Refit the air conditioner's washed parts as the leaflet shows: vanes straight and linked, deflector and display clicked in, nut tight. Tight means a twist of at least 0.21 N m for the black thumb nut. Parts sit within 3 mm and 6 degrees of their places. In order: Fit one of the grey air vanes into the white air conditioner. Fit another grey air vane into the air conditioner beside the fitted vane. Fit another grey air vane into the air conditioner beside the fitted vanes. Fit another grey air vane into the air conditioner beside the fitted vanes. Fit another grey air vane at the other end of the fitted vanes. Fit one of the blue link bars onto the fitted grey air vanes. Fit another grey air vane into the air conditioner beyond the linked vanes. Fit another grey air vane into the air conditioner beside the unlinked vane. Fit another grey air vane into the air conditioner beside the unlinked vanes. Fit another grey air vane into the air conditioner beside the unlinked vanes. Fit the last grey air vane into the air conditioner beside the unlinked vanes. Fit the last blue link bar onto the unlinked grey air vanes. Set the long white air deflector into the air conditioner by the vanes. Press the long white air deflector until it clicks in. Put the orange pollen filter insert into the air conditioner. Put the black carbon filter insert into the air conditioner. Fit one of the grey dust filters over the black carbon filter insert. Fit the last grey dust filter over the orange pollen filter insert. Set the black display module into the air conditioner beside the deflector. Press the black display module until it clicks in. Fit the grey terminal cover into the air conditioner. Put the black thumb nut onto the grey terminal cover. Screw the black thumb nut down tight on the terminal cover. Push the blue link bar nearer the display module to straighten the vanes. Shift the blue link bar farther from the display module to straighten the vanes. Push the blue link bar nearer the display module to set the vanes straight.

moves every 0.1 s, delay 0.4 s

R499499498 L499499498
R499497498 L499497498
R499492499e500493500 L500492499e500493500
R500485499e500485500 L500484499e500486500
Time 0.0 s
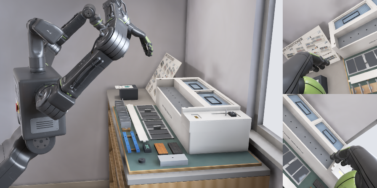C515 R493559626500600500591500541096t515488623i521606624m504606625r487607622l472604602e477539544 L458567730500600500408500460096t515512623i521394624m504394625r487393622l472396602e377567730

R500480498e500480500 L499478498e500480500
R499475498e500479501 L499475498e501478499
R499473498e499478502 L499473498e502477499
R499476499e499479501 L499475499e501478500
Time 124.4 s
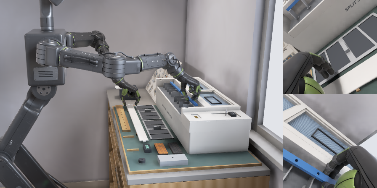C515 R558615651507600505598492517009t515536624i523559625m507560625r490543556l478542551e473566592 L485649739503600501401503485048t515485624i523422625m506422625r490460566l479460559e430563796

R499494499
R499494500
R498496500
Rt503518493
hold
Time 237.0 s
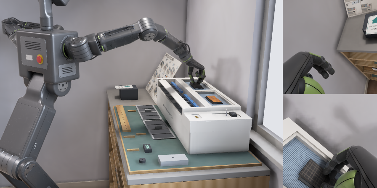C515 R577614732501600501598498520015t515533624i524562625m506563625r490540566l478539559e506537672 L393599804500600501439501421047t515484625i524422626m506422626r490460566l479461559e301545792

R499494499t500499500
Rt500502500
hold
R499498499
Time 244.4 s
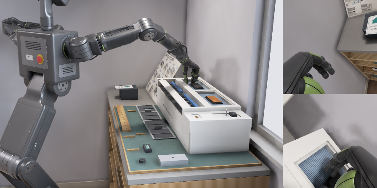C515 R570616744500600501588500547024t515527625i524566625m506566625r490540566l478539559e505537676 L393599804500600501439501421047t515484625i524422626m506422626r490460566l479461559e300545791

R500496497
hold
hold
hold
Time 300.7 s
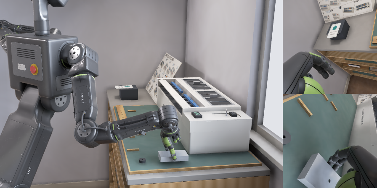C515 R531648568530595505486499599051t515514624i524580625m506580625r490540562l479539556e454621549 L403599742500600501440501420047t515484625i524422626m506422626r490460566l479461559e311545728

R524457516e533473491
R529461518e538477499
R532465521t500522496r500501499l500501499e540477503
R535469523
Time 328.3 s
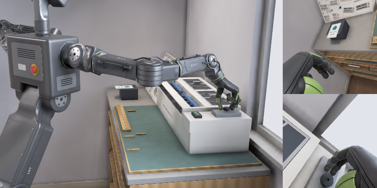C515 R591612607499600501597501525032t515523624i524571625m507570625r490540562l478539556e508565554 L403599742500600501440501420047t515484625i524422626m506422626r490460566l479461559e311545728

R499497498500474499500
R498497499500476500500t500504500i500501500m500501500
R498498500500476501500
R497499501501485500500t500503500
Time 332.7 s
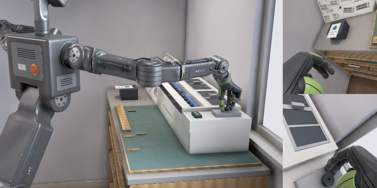C515 R590613607499600501569500572033t515523624i524571625m506571625r490541564l478540558e508565554 L403599742500600501440501420047t515484625i524422626m506422626r490460566l479461559e311545728

R497499500501497500500t501503499i500496499m500498499r500500499
R497499500500517500500t501510497i499491498m500493498r500500497l500500498
R497499500500526500500t502517494i499488497m500490497l501500497
R497498500500528500500t503519494i498487497m499489497r500500497e488537476
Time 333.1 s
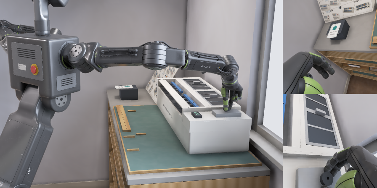C515 R591612606500600500544500590024t515528624i524568626m506568625r490540566l478539559e513552562 L403599742500600501440501420047t515484625i524422626m506422626r490460566l479461559e311545728

R498498501500530500500r500500497l501501497
R499498501499533499500m500489496r500500497
R499498500499535499500r500500497l500500498
R499498500500537499500t504519493r500501497l500500498
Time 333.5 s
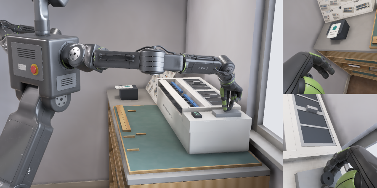C515 R590612606499600501560500580020t514531624i524566625m506567625r490540564l479539557e510555558 L403599742500600501440501420047t515484625i524422626m506422626r490460566l479461559e310545728

R499498500500540500500
R499497500500543500500r500501497l500501498
R500497499500546500500e515455521
R500497499500548499500
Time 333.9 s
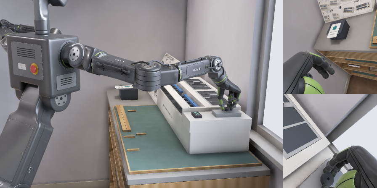C515 R591612607499600501591500541020t514531624i524565626m506566625r490540560l479540554e507568553 L403599742500600501440501420047t515484625i524422626m506422626r490460566l479461559e311544728

R500497499500551500500m499493497r500501499l500501499
R500496498500554500500t503517495i499492498m499494498
R501496499499556500500t501507498i500497499m500498499
R501496499500551500500t500499500i500501500m501501500r500499500l500499501
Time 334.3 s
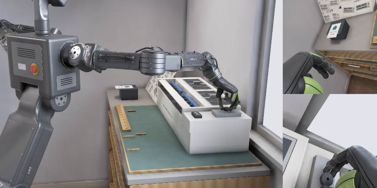C515 R591613607499600501597501477020t515530624i524565626m507565625r490541557l478541552e510556557 L403600742500600501440501420047t515484625i524422626m506422626r490460566l479461559e311545728

R500497499500514500500t500498500i500504500m501504500
R499497498500471500500t501497500i500506500m500505500
R497498497501450500500t501496500i500506500m500506500r500500503l500500502
R496500498501446501500t501497500m500503501r500499504
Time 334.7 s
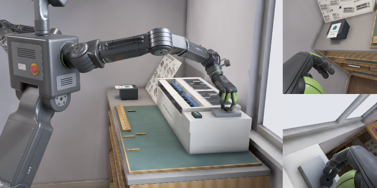C515 R591613607499600501559501419021t514528624i524564625m506564624r490542557l478542551e518541582 L403599743500600501440501420047t515484625i524422626m506422626r490460566l479461559e311545728

R497501500501448500500r500501505l501499505
R498501502501451500500t500499500r500500505
R499500502500454500500r500500504l500500503
R499500501500456500500r500499503l500500502e487545482
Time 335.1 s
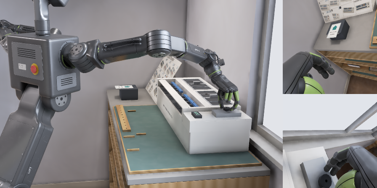C515 R591612606500600501575501433031t515524624i524569625m507570625r490541558l478541553e516542574 L403599742500600501440501420047t515484625i524422626m506422626r490460566l479461559e310545728

R498500500500458500500
R498499498500461499500r500500501
R498497499500464499500l501500501
R498499500500465500500t500502500i500497500m500497500l501499501
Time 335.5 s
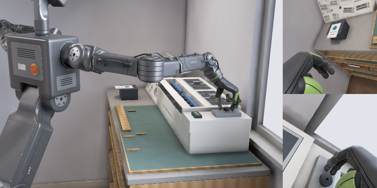C515 R591612607499600501599501510034t515522624i524571625m507571625r490540564l478540558e509561555 L403599742500600501440501420047t515484625i524422626m506422626r490460566l479461559e311545728

R499498500500469500500t500510500i500495500m500495500
R499497498500474500500t500505500i500495500m500495500
R498497498500477500500t500504500i500494500m500494500
R498498499500478500500i499498500m500498499
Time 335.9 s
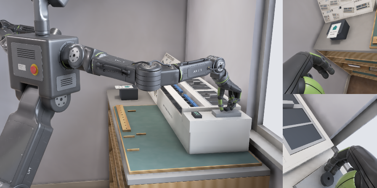C515 R590612607499600501578500563034t515522624i524571625m507571625r490540566l479540559e507568553 L403599742500600501440501420047t515484625i524422626m506422626r490460566l479461559e311545728

R498499500501478500500t501508498i499494498m499495497r500500499l500501499e512487528
R497499500501492500500t501516495i498491497m499491496r500500497l500500497
R497499500500510500500t502520494i498489497m499490496e494507486
R496498499500519500500t501514496i499492498m500493498r500500497l501500497
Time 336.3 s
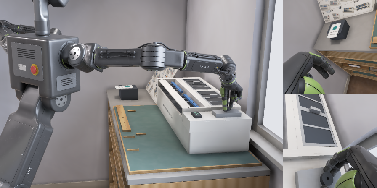C515 R591612606500600500548500587023t515529624i524567626m507567626r490540566l479539560e511552560 L403599742500600501440501420047t515484625i524422626m506422626r490460566l479461559e311545728

R497498499500521500500t502512497i499493498m500494498r500500497
R498499500500522500500t502513496i499491497m500492497l501501498e491536481
R498499502500525500500t503516495i498489497m500490496r500500497l500500498
R498499501499530500500t503518494l500500498
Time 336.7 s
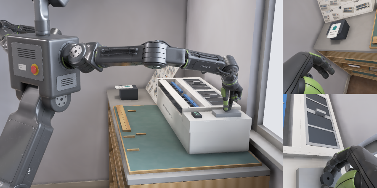C515 R591612606500600501547499588020t514531624i524566625m506565625r490540563l479539557e513551563 L403599742500600501440501420047t515484625i524422626m506422626r490460566l479461559e310545728

R498498500499533500500r500501497l500500498
R499498500500535500500l500501498e497510498
R499498500500539499500r499501498
R499497500500542499500
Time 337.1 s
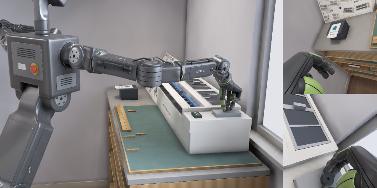C515 R591612607499600501571499571020t514531624i524565625m506565625r491540560l479540554e508565554 L403599742500600501440501420047t515484625i524422626m506422626r490460566l479461559e311545728

R499497499499542500500
R500497498500542500500t504519494r500501499l500501499e515430527
R500497498500543500500t504516495i499492498m500493498
R500497499500548500500t502519493i498491497m500494497r500502499
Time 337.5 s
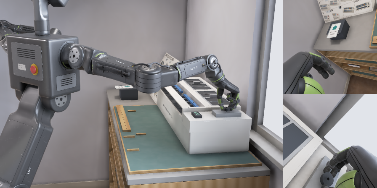C515 R591612607499600501597500525020t514531624i524565625m506565625r490541557l479540552e507570553 L403600742500600501440501420047t515484625i524422626m506422626r490460566l479461559e311545728

R501496499500553500500t502520493m500493497e517470565
R501496499500555500500e515486569
R501496500499550499500m500494498e513505562
R500496500500530499500e508509537
